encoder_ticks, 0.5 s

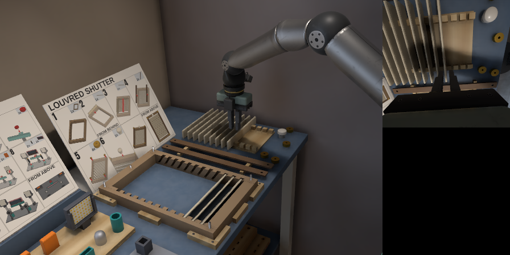R joints 13 50 -8 69 7 61 69, 661 -192 881, 1 -1 -100, -100 0 -1, 14. Torso joints 473. Base. Camera 118 818 1459, 52 -72 -45, -83 -55 -8
2192,2611,1955,2836,2127,2741,2832,14,473,0,0,2048

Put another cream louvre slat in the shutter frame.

2226,2657,1954,2775,2130,2765,2804,14,473,0,0,2048
